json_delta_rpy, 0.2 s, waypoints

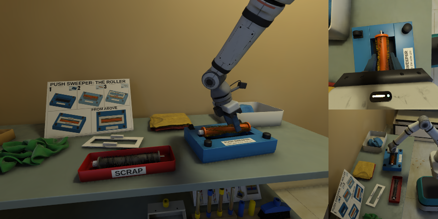R 578 -35 81, -3 -45 -89, -100 7 0, 40. Base. Camera 107 379 316, 93 -24 -27, -26 -97 -3

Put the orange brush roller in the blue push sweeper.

{"arm": {"position": {"x": -1.0, "y": -0.3, "z": -6.3}, "grip": 0.00}, "base": {"forward": 0.1, "left": 0.0, "turn_left": 0.0}}
